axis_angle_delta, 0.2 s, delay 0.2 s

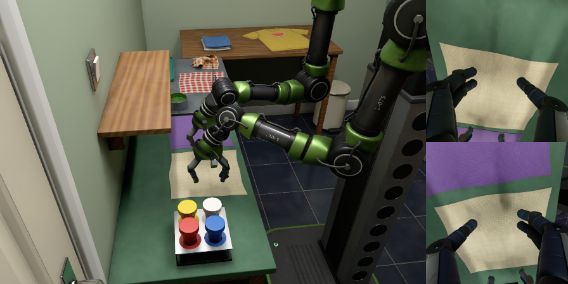R 474 -153 52, -2 0 -100, -99 10 2, 69, tips 0 -43 145, 12 43 146, -12 43 147. L 481 21 52, -2 0 -100, 100 4 -2, 69, tips 0 43 145, 12 -43 147, -12 -42 147. Base. Camera 563 869 800, -9 -81 -58, -99 12 -1

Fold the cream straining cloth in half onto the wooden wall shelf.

right position: -0.1 -0.1 -2.7; gripper: 7.0; thumb: 0.0 0.0 0.0; index: 0.0 0.0 0.0; middle: 0.0 0.0 -0.1
left position: -0.2 -0.1 -2.7; gripper: 6.9; thumb: 0.0 0.0 0.0; middle: 0.0 0.0 0.0
base: 0.0 0.0 0.0
